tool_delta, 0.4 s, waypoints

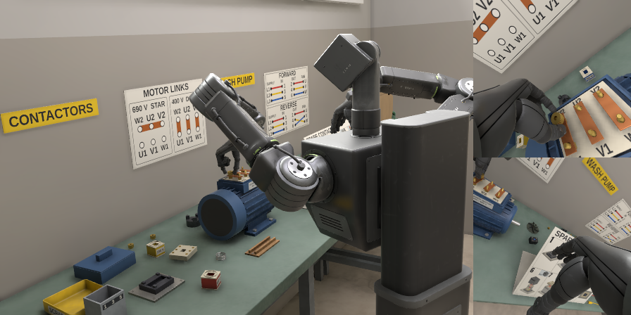R 327 298 1490, 0 100 0, -55 0 84, 81, tips 13 -10 103, 18 89 104, 3 90 105, -11 90 102, -24 88 86. L -49 400 1481, 1 100 0, 89 -1 -46, 12, tips 13 -22 105, 13 -57 105, 6 -37 61, -8 -34 52, -18 -33 47. Base. Camera 599, -2 23 97, 100 7 0

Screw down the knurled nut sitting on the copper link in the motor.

R500500500 L501502500502500438499t500499500i500501500m499500501r500500503l501500503 B500500500
